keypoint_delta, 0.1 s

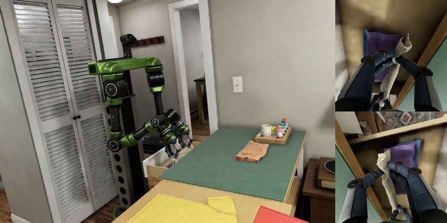R -41 628 1521, 6 100 -5, -78 8 62, 1, tips 0 -20 144, 12 -1 144, -12 -2 145. L 50 625 1665, 7 100 -3, 91 -8 -40, 0, tips 0 17 144, 12 0 146, -12 0 145. Base. Camera 1437, -3 22 98, 99 12 0

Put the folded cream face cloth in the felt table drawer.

R487520508494502505501500499t500517494i500489493m500486492 L487520509495500502503499499t500482492i500515492m500512493 B500500500
